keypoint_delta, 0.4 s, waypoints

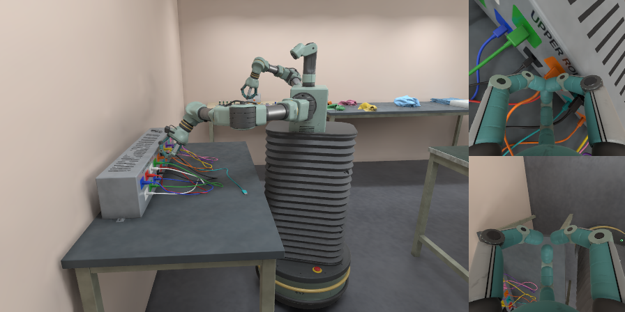R 81 218 1997, -32 92 21, 77 38 -52, 13, tips 0 -14 132, 12 7 132, -13 8 133. L -310 377 1209, -60 78 -17, -80 -59 11, 0, tips 0 4 132, 7 -4 132, -6 -4 133. Base. Camera 487, 0 30 95, 100 2 0

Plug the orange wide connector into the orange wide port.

R496501499505501499498498503t500500500i500500500m500500500 L499503499482486503512509498t500485485i477514476m527516473
